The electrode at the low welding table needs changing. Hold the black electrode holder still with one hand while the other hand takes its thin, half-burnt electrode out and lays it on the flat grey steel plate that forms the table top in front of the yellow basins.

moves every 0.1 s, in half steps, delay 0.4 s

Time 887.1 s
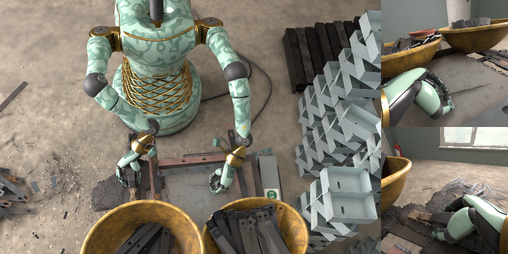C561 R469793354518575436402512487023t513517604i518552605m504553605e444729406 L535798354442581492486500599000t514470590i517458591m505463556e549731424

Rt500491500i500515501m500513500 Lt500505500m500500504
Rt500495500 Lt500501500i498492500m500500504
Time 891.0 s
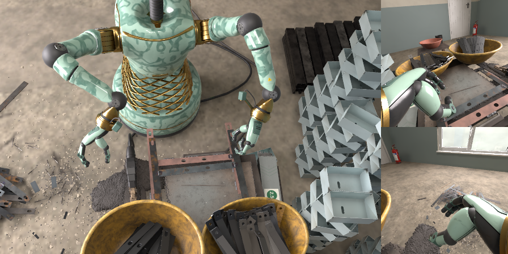C561 R445766360518575436402512487049t513508604i518570605m503570605e417713419 L551765378442581492486500599010t514477590i515444591m505464562e556702446

hold
hold
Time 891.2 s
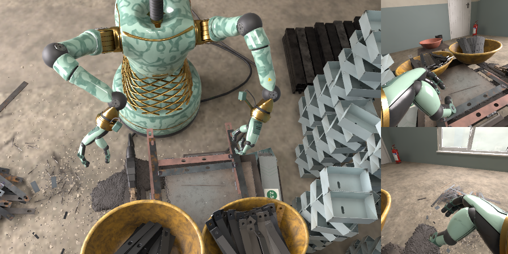C561 R445766360518575436402512487049t513508604i518570605m503570605e417713419 L551765378442581492486500599010t514477590i515444591m505464562e556702446

done
